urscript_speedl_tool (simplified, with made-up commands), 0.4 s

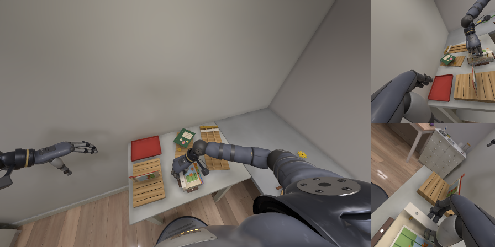R -26 690 256, 0 100 0, -94 0 -33, 18, tips 15 29 124, 24 63 125, 6 61 125, -10 41 59, -22 41 53. L -434 490 234, 23 97 8, -64 21 -74, 96, tips 15 12 123, 21 -106 124, 4 -106 125, -13 -107 122, -28 -104 102. Base. Camera 771, 0 74 68, 100 0 0

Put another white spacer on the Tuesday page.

right: speedl(in_tool([-0.001, 0.000, 0.008, 0.05, -0.05, -0.16]), a=5)
right: rq_move(247)
right: set_thumb([0.000, 0.000, 0.000])
right: set_index([0.000, 0.000, 0.000])
right: set_middle([0.000, 0.000, 0.000])
right: set_ring([0.000, 0.000, 0.000])
right: set_little([0.000, 0.000, 0.000])
left: speedl(in_tool([0.000, 0.000, 0.000, 0.00, 0.00, 0.00]), a=5)
left: rq_move(0)
left: set_thumb([0.000, 0.000, 0.000])
left: set_index([0.000, 0.000, 0.000])
left: set_middle([0.000, 0.000, 0.000])
left: set_ring([0.000, 0.000, 0.000])
left: set_little([0.000, 0.000, 0.000])
set_base([0.000, 0.000, 0.000])
